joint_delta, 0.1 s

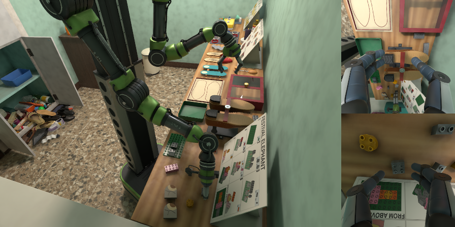R joints -17 20 51 -43 -65 -90, 575 -139 47, 0 0 -100, -55 83 0, 57, tips 0 -38 146, 12 36 147, -12 36 147. L joints 39 -17 135 12 -80 163, 342 400 290, -1 0 -100, 94 34 -1, 58, tips 0 38 145, 12 -37 147, -12 -37 147. Torso joints 816. Base. Camera 803 -517 869, -54 52 -66, 74 67 -8

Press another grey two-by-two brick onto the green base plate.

R499508473494514515494t500505500i500495500m500495500 L500500500500500500501t500500501i500500500m500500500 B500500500
